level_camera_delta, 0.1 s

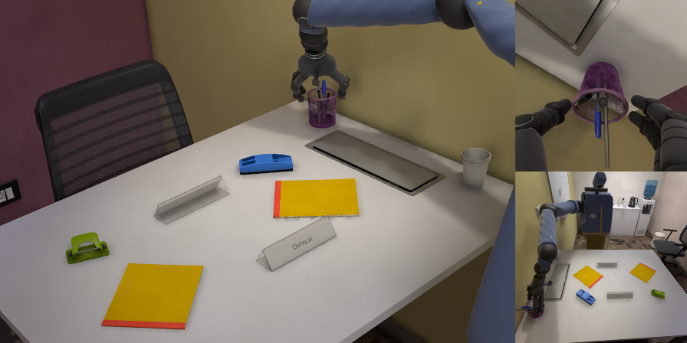R 135 979 2183, 10 89 45, -98 0 21, 99, tips 0 -62 176, 15 60 178, -15 60 178. Camera 1827, -3 49 87, 100 6 0

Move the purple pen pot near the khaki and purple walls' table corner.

R496467483500500500501t500499500i500501500m500501500
